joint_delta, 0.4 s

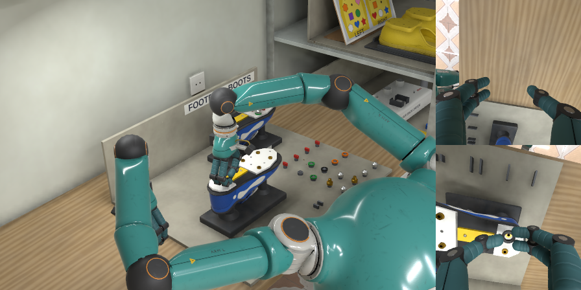R joints 155 16 -92 62 -53 90 136, 445 168 170, 0 -1 -100, -50 87 0, 12, tips 0 -16 129, 12 13 130, -12 13 131. L joints 141 122 -83 114 -68 112 49, 349 458 177, 0 -1 -100, 91 41 0, 62, tips 0 40 145, 12 -39 146, -12 -39 147. Torso joints 333. Base. Camera -741 850 1076, 76 -42 -50, -51 -86 -5

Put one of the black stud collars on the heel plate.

R487490494492492490495488t500503498i500498499m500496498 L500500500500500500500501t500500500i500500500m500500500 B500500500
